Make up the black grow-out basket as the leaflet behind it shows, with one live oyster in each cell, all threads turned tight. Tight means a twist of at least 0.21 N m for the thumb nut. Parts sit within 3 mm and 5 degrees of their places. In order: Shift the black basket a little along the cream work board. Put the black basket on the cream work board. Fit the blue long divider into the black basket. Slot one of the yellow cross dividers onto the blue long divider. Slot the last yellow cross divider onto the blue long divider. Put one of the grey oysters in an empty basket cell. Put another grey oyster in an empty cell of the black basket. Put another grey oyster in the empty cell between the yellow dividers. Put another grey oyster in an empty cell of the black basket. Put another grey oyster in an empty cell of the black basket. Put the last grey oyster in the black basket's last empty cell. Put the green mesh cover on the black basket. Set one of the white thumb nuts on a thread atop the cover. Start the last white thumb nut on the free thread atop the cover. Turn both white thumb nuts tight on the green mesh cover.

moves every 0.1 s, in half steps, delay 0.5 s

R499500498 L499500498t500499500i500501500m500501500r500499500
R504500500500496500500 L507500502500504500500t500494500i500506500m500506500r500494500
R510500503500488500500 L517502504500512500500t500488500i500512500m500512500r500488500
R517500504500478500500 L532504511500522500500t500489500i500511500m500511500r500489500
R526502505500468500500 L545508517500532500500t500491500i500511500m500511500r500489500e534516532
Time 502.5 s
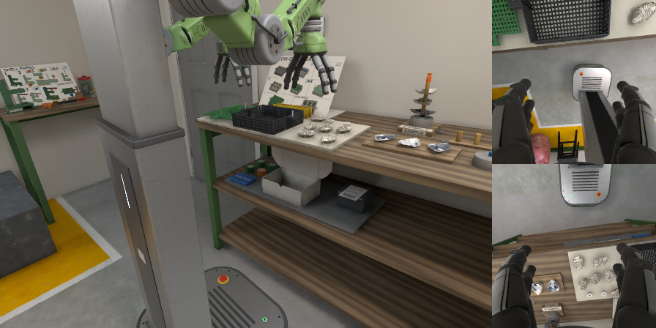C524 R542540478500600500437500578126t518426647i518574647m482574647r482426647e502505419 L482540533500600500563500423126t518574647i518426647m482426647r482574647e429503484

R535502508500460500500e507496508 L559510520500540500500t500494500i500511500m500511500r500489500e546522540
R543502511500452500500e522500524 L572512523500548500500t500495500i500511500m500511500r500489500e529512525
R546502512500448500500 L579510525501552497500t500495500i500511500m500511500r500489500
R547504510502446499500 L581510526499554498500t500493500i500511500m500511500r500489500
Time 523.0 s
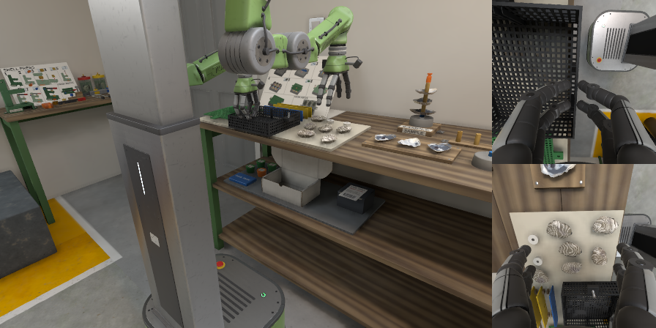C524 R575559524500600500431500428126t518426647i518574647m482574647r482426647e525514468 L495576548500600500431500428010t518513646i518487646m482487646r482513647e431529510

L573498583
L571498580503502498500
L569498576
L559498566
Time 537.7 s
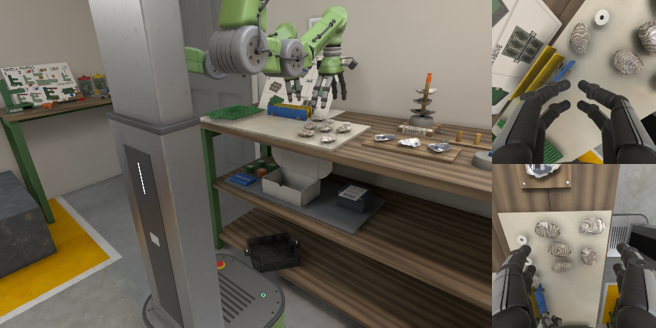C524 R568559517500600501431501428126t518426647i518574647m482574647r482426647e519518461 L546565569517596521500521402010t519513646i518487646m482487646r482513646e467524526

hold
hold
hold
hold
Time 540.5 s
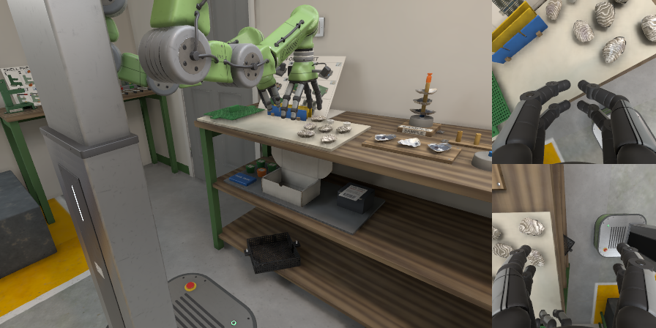C524 R537559485500600500431500428126t518426647i518574647m482574647r482426647e491518431 L517564530528591531525524406010t519513646i518487646m482487646r482513646e431529490

B484500500
hold
hold
hold
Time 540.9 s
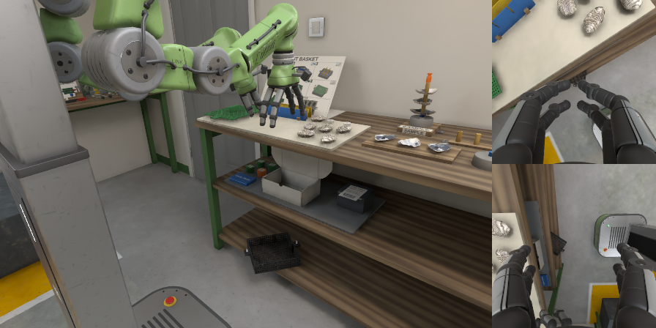C524 R520559468500600501431500428126t518426647i518574647m482574647r482426647e474518414 L500563513529591531525525406010t519513646i518487646m482487646r482513646e414529473

hold
hold
hold
hold
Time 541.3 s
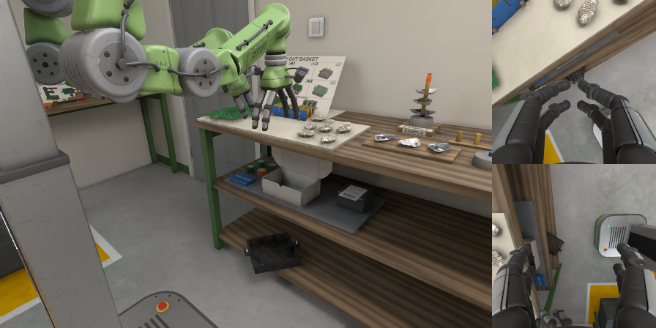C524 R516559464500600500431500428126t518426647i518574647m482574647r482426647e468518408 L496563509529591531525525406010t519513646i518487646m482487646r482513646e408529467

hold
hold
hold
hold
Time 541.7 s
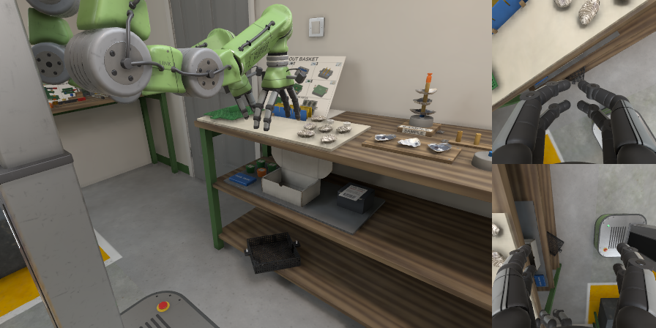C524 R517559464500600500431500428126t518426647i518574647m482574647r482426647e468518408 L497564509528591531525524406010t519513646i518487646m482487646r482513646e409529467

R496500498 L496500498
R496506498e501508502 L496506498e500508500
R497514500e501516502 L499514498e503516500
R500522500e501524502 L500522500e503524500
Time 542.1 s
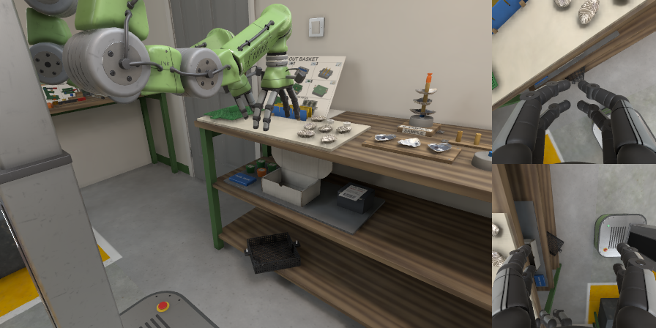C524 R517559464500600500431500428126t518426647i518574647m482574647r482426647e468518408 L497564509528591531525524406010t519513646i518487646m482487646r482513646e409529467

R500528500e501530502 L500528500e501530502
R499534498e501534502 L497534500e500536500
R497538500e500540500 L497538500e500538500
R496544498e500544500 L497544500e500542500
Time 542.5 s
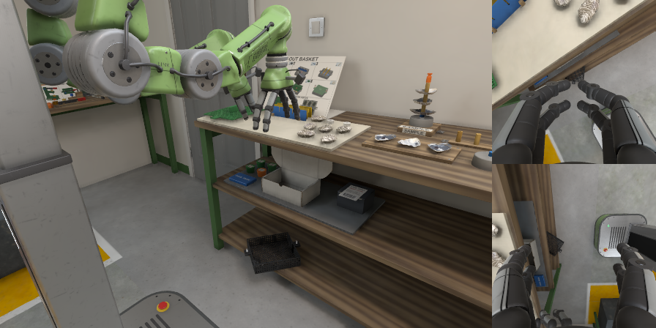C524 R517561464500600500431500428126t518426647i518574647m482574647r482426647e468518408 L496565509528591531525524406010t519513646i518487646m482487646r482513646e408529467

R497550500e500548500 L499548498e500546500
R499550498e501550502 L499550498e500548500
R499546498e501548502 L499546498e500546500
R497544500e501546502 L497544500e500544500
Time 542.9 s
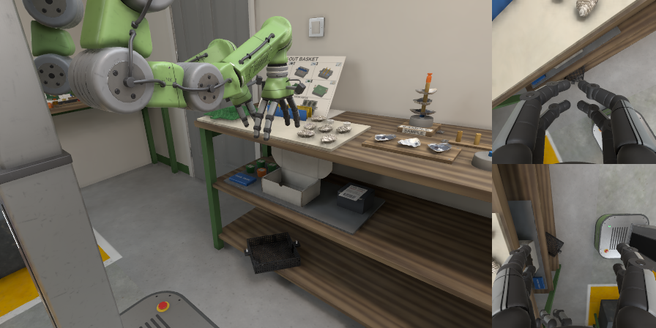C524 R517566464500600500431500428126t518426647i518574647m482574647r482426647e468524408 L497571509528591531525524406010t519513646i518487646m482487646r482513646e408536467

R497544500e501544502 L497544500e500544500
R497544500e501544502 L497544500e501546502
R499542498e501544502 L499542498e503546500
R499542498e501546502 L499542498e503544500
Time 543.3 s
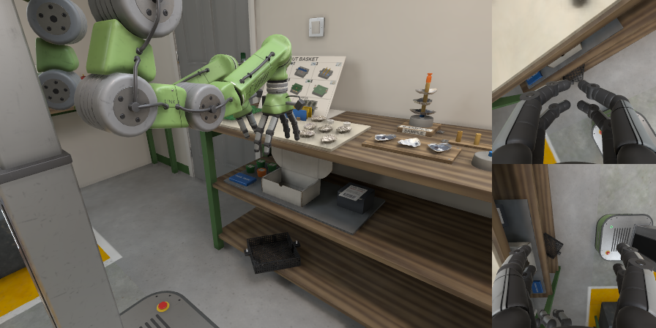C524 R517577464500600500431500428126t518426647i518574647m482574647r482426647e468535408 L497581509528591531525524406010t519513646i518487646m482487646r482513646e408545467

R499544498e501544502 L499542498e501544502
R497542500e501542502 L497542500e501544502
R497542500e501544502 L497542500e501544502
R498542501e501546502 L498544501e501544502
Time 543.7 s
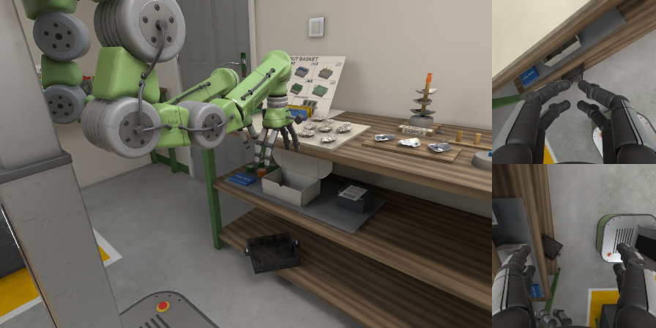C524 R517588464500600500431500428126t518426647i518574647m482574647r482426647e468544408 L496592509528591531525524406010t519513646i518487646m482487646r482513646e408555467

R500542500e501544502 L500542500e501544502
R499544498e501544502 L499542498e501544502
R499542498e500544500 L499542498e500544500
R497544500e500544500 L497544500e500544500
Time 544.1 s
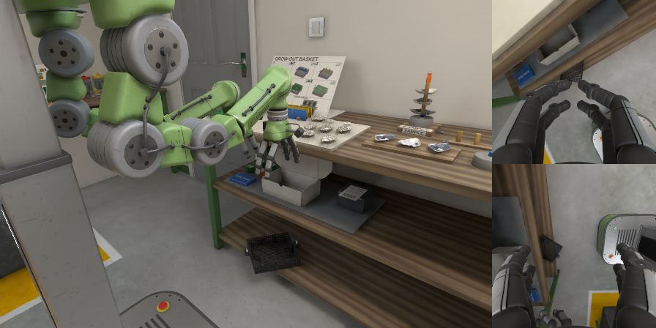C524 R517597464500600500431500428126t518426647i518574647m482574647r482426647e468554408 L496602509528591531525524406010t519513646i518487646m482487646r482513646e408565467

R497540500e501542502 L497542500e500542500
R499540498e501542502 L499540498e501542502
R499538498e501542502 L500538500e503542500
R499542498e501544502 L500542500e501542502
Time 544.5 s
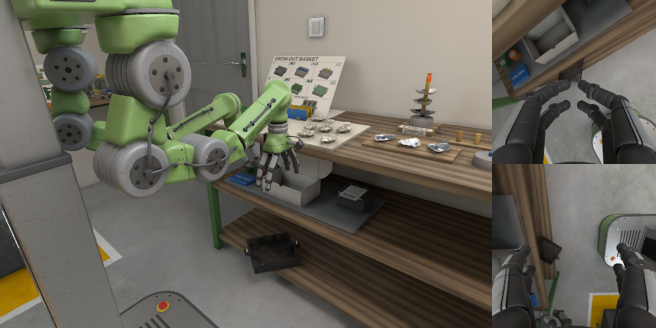C524 R517607464500600500431500428126t518426647i518574647m482574647r482426647e468563408 L497611509528591531525524406010t519513646i518487646m482487646r482513646e408574467

R497542500e501542502 L497542500e500542500
R498538501e501540502 L497538500e500542500
R498540501e501540502 L499540498e500542500
R499540498e501542502 L499540498e501540502
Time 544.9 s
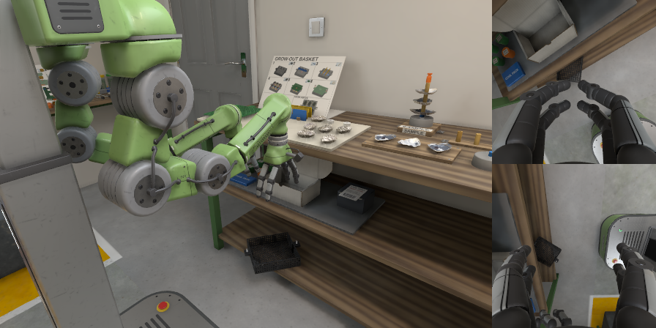C524 R517616464500600500431500428126t518426647i518574647m482574647r482426647e468573408 L497620509528591531525524406010t519513646i518487646m482487646r482513646e408583467

R499540498e500542500 L499540498e500540500
R499538498e501540502 L499538498e501540502
R497538500e501540502 L498538501e501540502
R499540498e501540502 L498538501e501540502
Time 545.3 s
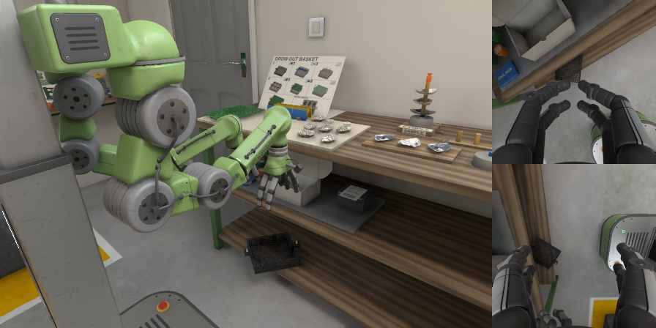C524 R517624464500600500431500428126t518426647i518574647m482574647r482426647e468582408 L496628509528591531525524406010t519513646i518487646m482487646r482513646e408592467

R500540500e501540502 L499540498e500540500
R500538500e501538502 L499538498e500540500
R497534500e501538502 L499536498e501538502
R497536500e500538500 L498536501e501538502
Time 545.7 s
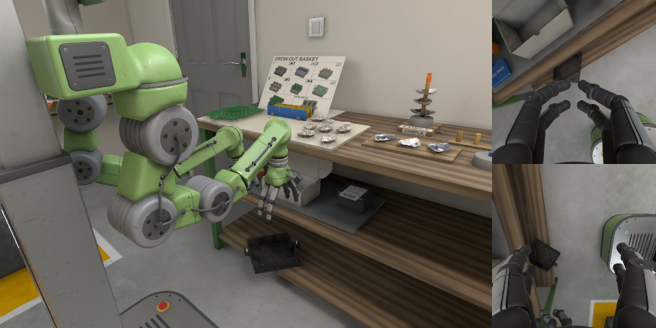C524 R517634464500600500431500428126t518426647i518574647m482574647r482426647e468590408 L497638509528591531525524406010t519513646i518487646m482487646r482513646e408601467

R499538498e500538500 L497538500e500538500
R499536498e501538502 L499536498e500538500
R500536500e501538502 L499536498e501538502
R498536501e501538502 L500536500e501538502
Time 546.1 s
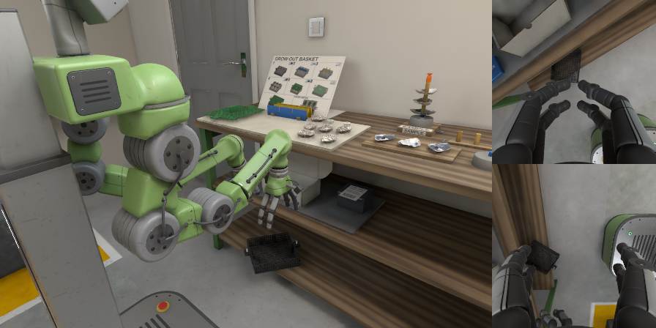C524 R517642464500600500431500428126t518426647i518574647m482574647r482426647e468599408 L497646509528591531525524406010t519513646i518487646m482487646r482513646e408609467

R497534500e501536502 L500534500e501536502
R499530498e500534500 L498530501e501534502
R499524498e501528502 L497524500e503532500
R500516500e501522502 L499518498e503526500
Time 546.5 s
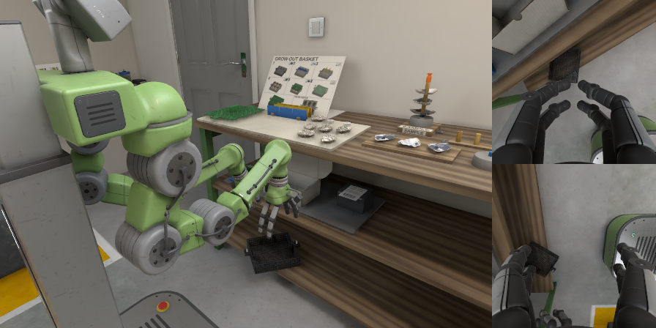C524 R517650464500600500431500428126t518426647i518574647m482574647r482426647e468607408 L496654509528591531525524406010t519513646i518487646m482487646r482513646e408617467

R500510500e501514502 L499512498e503516500
hold
R499502498
hold
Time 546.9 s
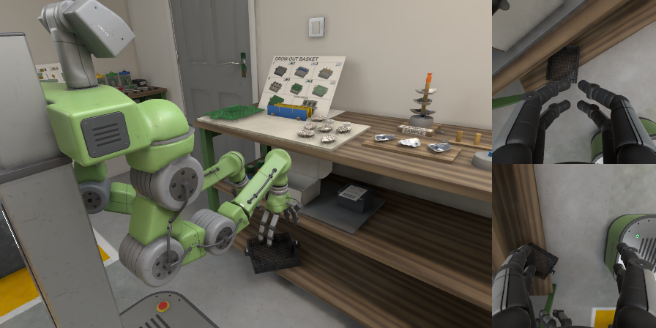C524 R517657464500600500431500428126t518426647i518574647m482574647r482426647e468615408 L496662509528591531525524406010t519513646i518487646m482487646r482513646e408625467

hold
hold
Re500502500 L500502500e503502500
R497506500e500508500 L500506500e503508500
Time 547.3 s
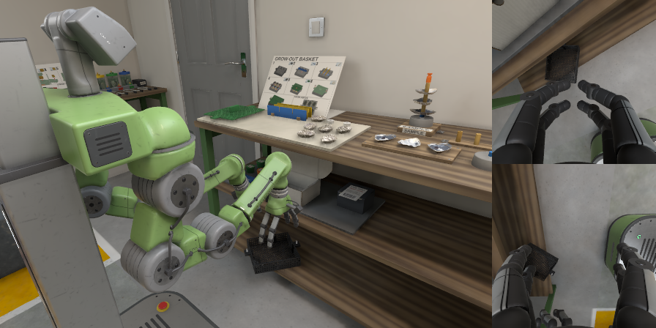C524 R517659464500600500431500428126t518426647i518574647m482574647r482426647e468618408 L496664509528591531525524406010t519513646i518487646m482487646r482513646e409629467

R497516500e500516500 L500514500e503516500
R500526500e501526502 L499524498e500524500
R500532500e501532502 L497532500e500530500
R500538500e500538500 L497540500e497534500
R497542500e500540500 L500542500e497536500
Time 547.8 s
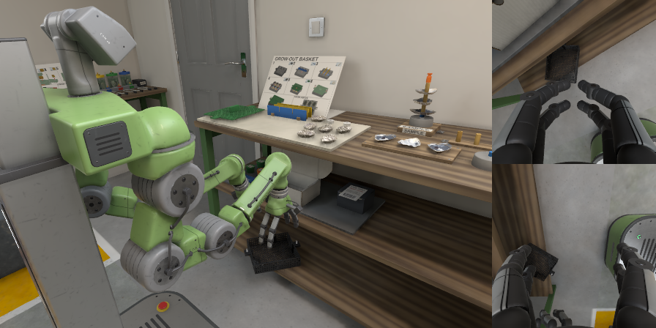C524 R517659464500600500431500428126t518426647i518574647m482574647r482426647e468618408 L496664509528591531525524406010t519513646i518487646m482487646r482513646e409629467

R497538500e500538500 L500538500e500536500
R499534498e500536500 L499534498e500536500
R500532500e501534502 L499532498e500536500
R500534500e501536502 L499534498e500536500
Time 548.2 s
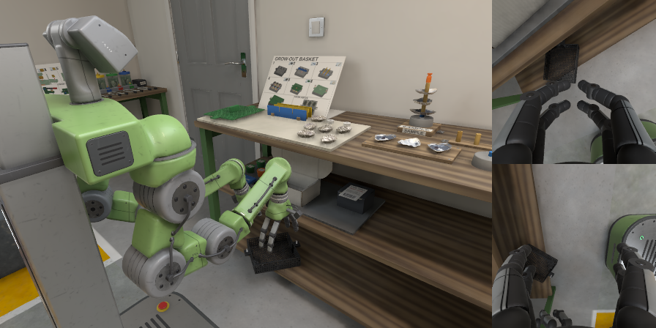C524 R517664464500600500431500428126t518426647i518574647m482574647r482426647e468623408 L496668509528591531525524406010t519513646i518487646m482487646r482513646e408634467

R497534500e500536500 L500534500e500536500
R497534500e500536500 L498536501e500536500
R500534500e500536500 L498534501e500536500
R500536500e501536502 L499536498e500536500
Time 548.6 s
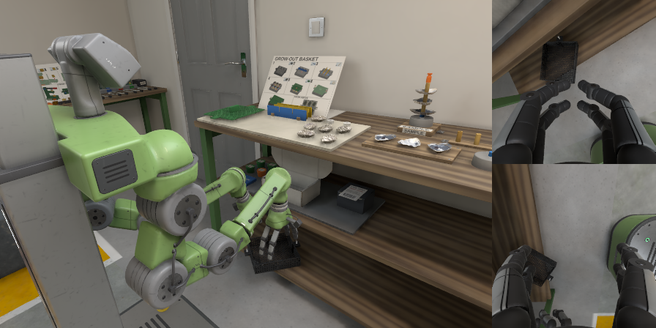C524 R517672464500600500431500428126t518426647i518574647m482574647r482426647e468631408 L497676509528591531525524406010t519513646i518487646m482487646r482513646e408641467

R499534498e500534500 L499532498e500534500
R499530498e500532500 L499530498e500532500
R500532500e500534500 L500532500e500532500
R500532500e501534502 L500534500e500534500
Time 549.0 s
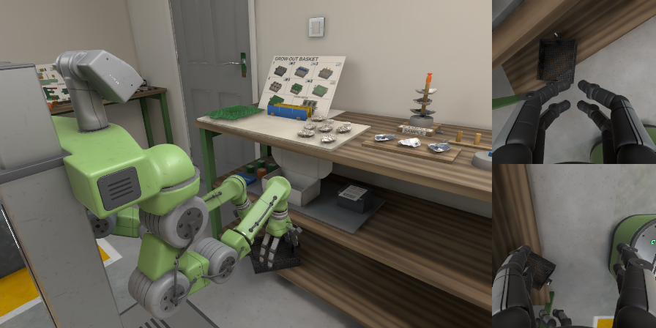C524 R517681464500600500431500428126t518426647i518574647m482574647r482426647e468638408 L497685509528591531525524406010t519513646i518487646m482487646r482513646e408649467

R498530501e501532502 L498530501e501534502
R497528500e500532500 L498528501e500532500
R499530498e500532500 L499530498e500532500
R499534498e500534500 L499534498e500532500
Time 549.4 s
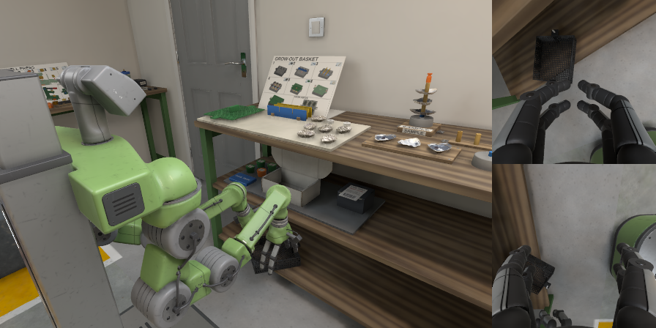C524 R517688464500600500431500428126t518426647i518574647m482574647r482426647e468646408 L496692509528591531525524406010t519513646i518487646m482487646r482513646e408656467

R500534500e500534500 L500534500e500532500
R500532500e501532502 L500532500e500532500
R500528500e501530502 L500528500e500532500
R499528498e500530500 L499528498e500532500
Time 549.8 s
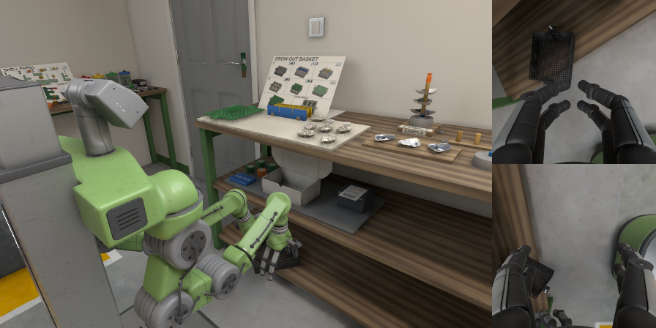C524 R517695464500600500431500428126t518426647i518574647m482574647r482426647e468653408 L496699509528591531525524406010t519513646i518487646m482487646r482513646e408663467

R497528500e500532500 L499528498e500532500
R498532501e500534500 L500532500e500532500
R500532500e501532502 L500532500e500532500
R500528500e501530502 L498528501e500530500
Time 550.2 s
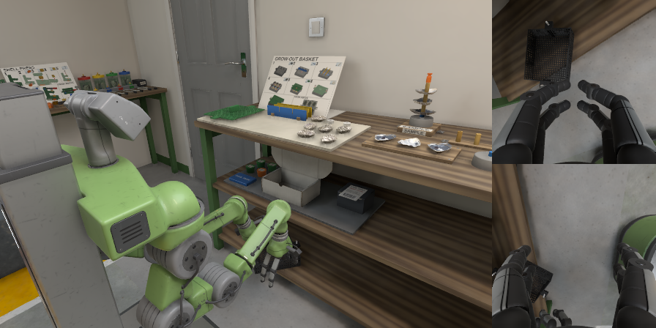C524 R517702464500600500431500428126t518426647i518574647m482574647r482426647e468660408 L496707509528591531525524406010t519513646i518487646m482487646r482513646e408670467

R500528500e500530500 L499528498e500530500
R499528498e500530500 L499528498e500530500
R499530498e500530500 L500530500e500530500
R500528500e500530500 L500528500e500530500
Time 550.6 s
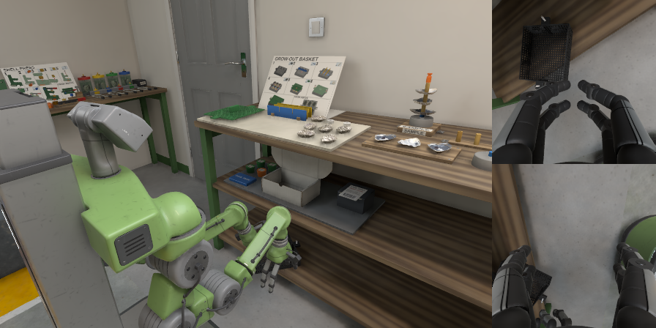C524 R517708464500600500431500428126t518426647i518574647m482574647r482426647e468667408 L496712509528591531525524406010t519513646i518487646m482487646r482513646e408677467

R500528500e501530502 L498528501e500530500
R500528500e500530500 L500526500e500530500
R498528501e500530500 L500528500e500530500
R497528500e500530500 L499528498e500530500
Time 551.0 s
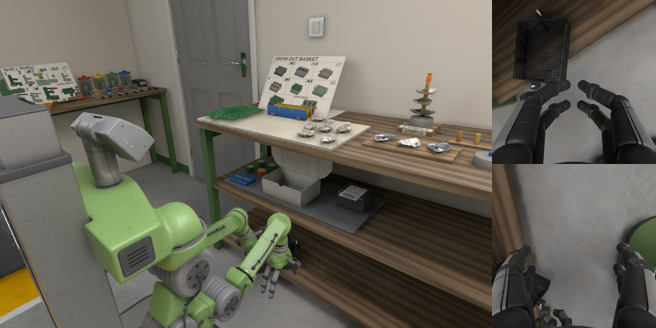C524 R517715464500600500431500428126t518426647i518574647m482574647r482426647e468673408 L496720509528591531525524406010t519513646i518487646m482487646r482513646e408684467

R499528498e500530500 L497528500e500530500
R500528500e500530500 L500528500e500530500
R500528500e501530502 L500530500e500530500
R500524500e501528502 L500524500e503530500
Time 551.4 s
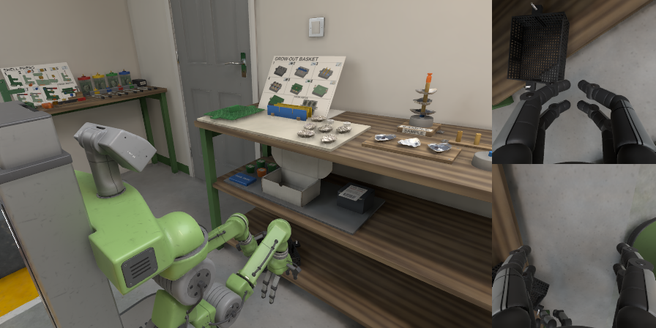C524 R517722464500600500431500428126t518426647i518574647m482574647r482426647e468679408 L496726509528591531525524406010t519513646i518487646m482487646r482513646e408690467

R500516500e503522500 L500516500e504526502
Re503512500 L500506500e503514500
R499500498
hold
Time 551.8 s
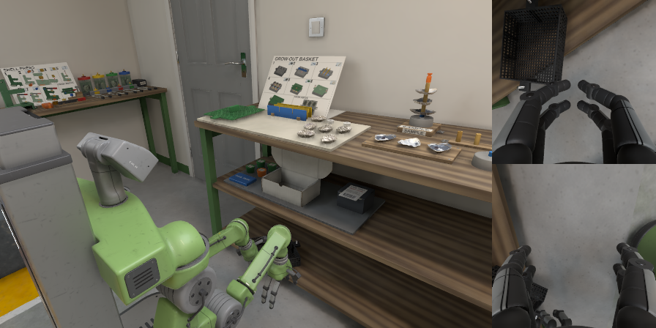C524 R517728464500600500431500428126t518426647i518574647m482574647r482426647e468686408 L496732509528591531525524406010t519513646i518487646m482487646r482513646e408696467

hold
hold
R500500500 L510504510t500503500i500498500m500497500r500502500
L522510524502498499500t500506500i500494500m500494500r500506500
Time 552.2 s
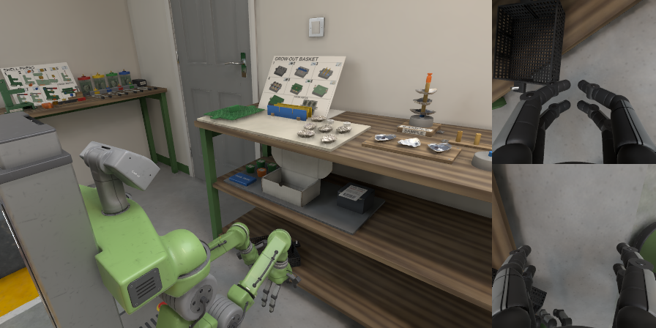C524 R517732464500600500431500428126t518426647i518574647m482574647r482426647e468690408 L496736509528591531525524406010t519513646i518487646m482487646r482513646e409701467

L537516538504498499500
L547520550506498498500
L553522558505498497500
L557524560505498497500
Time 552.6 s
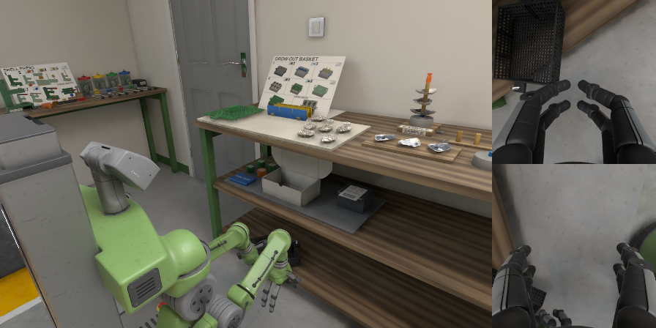C524 R517732464500600500431500428126t518426647i518574647m482574647r482426647e468690408 L497736509528591531525524406011t519513646i518487646m482487646r482513646e409701467

L558524562506498498500
L556524558506498498500
L546530548505498497500
L533536536
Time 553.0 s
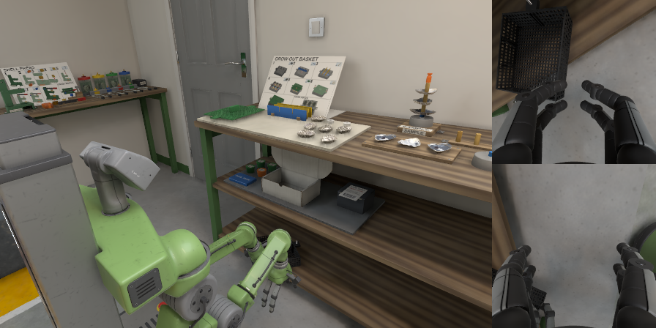C524 R517732464500600500431500428126t518426647i518574647m482574647r482426647e468690408 L505740518528590534527527407022t519519646i518481646m482482646r482519646e416700471

L519540521
L509538509
L501538502
L500536500
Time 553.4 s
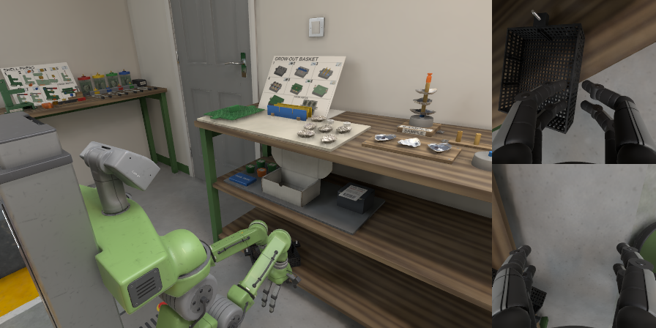C524 R517732464500600500431500428126t518426647i518574647m482574647r482426647e468690408 L517746531528589537528530409022t519519646i518481646m482481646r482519646e428696477

L500530500
L500524500
L499514498
hold
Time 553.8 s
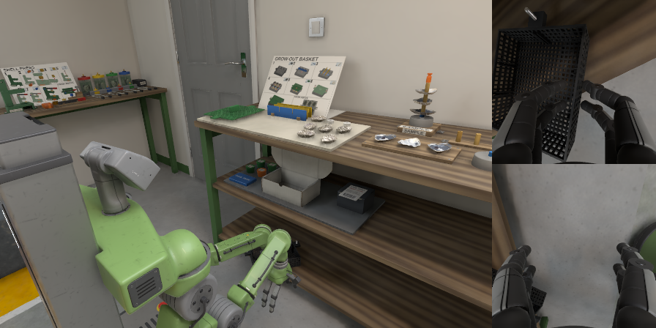C524 R517732464500600500431500428126t518426647i518574647m482574647r482426647e468690408 L521754535528588538529530409022t519519646i518481646m482481646r482519646e433695481

hold
hold
hold
hold
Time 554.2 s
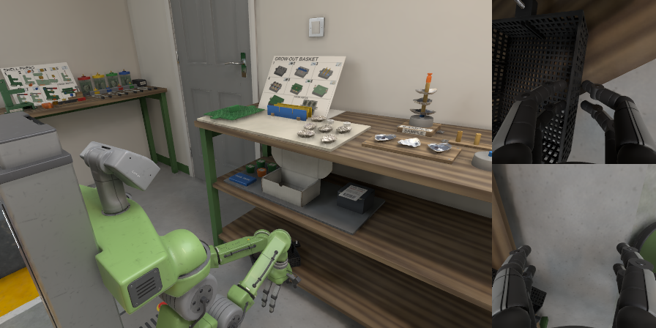C524 R517732464500600500431500428126t518426647i518574647m482574647r482426647e468690408 L521760535529588538529530409022t519519646i518481646m482481646r482519646e433696481

L503498500
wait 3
Lt500496500i500505500m500504500r500496500
hold
Lt500496500i500505500m500504500r500496500
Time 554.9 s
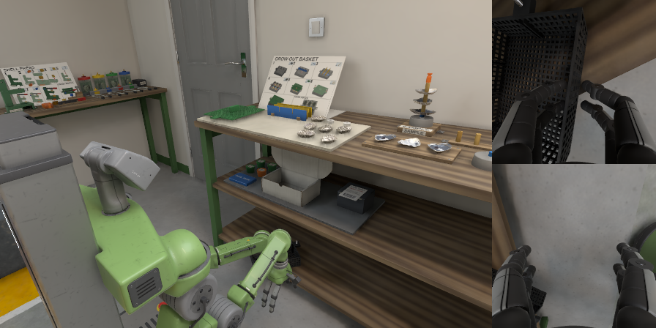C524 R517732464500600500431500428126t518426647i518574647m482574647r482426647e468690408 L521761535529588538529530409022t519519646i518481646m482481646r482519646e433696481

Lt500496500i500505500m500504500r500496500
Lt500496500i500505500m500504500r500496500
Lt500496500i500505500m500504500r500496500
Lt500496500i500505500m500504500r500495500
Lt500496500i500505500m500504500r500495500
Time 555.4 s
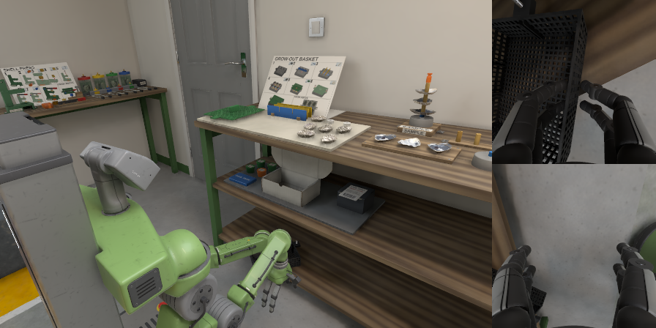C524 R517732464500600500431500428126t518426647i518574647m482574647r482426647e468690408 L521761535529588538529530409018t519517646i518483647m482483646r482518646e433696481

Lt500496500i500500499m500505500r500495500
Lt500501500i500500499m500501500r500495500
Lt500491495i500517492m500515493r500485493
L500500500502498499500t500480489i500533481m500530482r500472482
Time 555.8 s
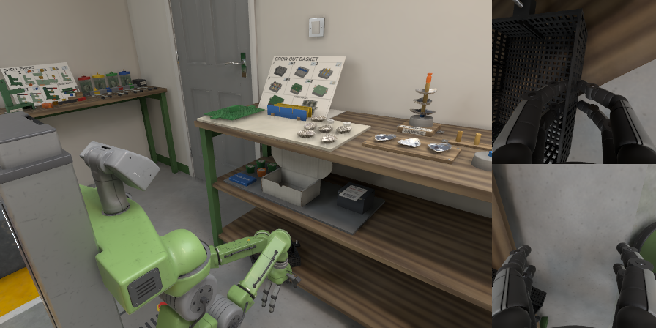C524 R517732464500600500431500428126t518426647i518574647m482574647r482426647e468690408 L521761535529588538529530409006t519511646i518489647m482488646r482512646e433696481

Lt500473483i500542471m500540471r500462471
L500496500i500540472m500538472
L496486498r500464473
L494476495500500500500i500539471
L493470493i500540471m500538472
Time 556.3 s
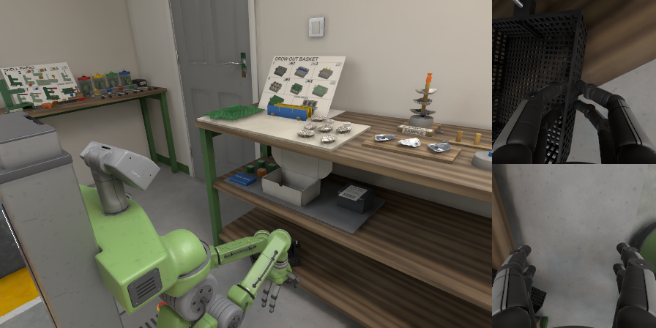C524 R517732464500600500431500428126t518426647i518574647m482574647r482426647e468690408 L521761535529588538529530409001t519508646i518491646m482491647r482508647e433696481

L494470492
L493470493
L495474493
L498484497
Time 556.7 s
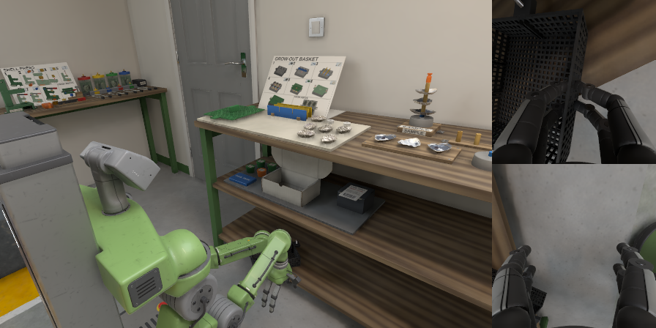C524 R517732464500600500431500428126t518426647i518574647m482574647r482426647e468690408 L521760535529588539530530409000t519506645i518493646m482492646r482506646e433696480

hold
L498496501503500500500t500476485
hold
hold
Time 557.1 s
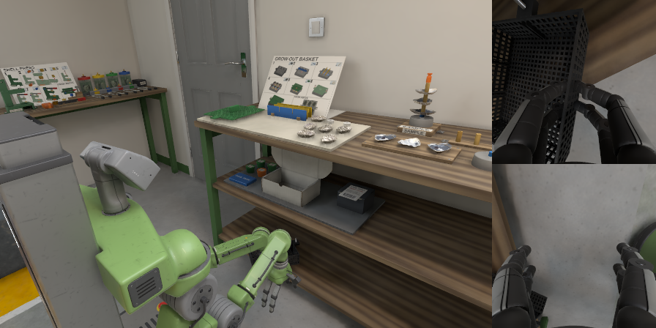C524 R517732464500600500431500428126t518426647i518574647m482574647r482426647e468690408 L520755533529588538530529409000t519506645i518492646m482492646r482506646e431697479

L499496498
L498496497
L488494494504504499500
L475492489504508499500
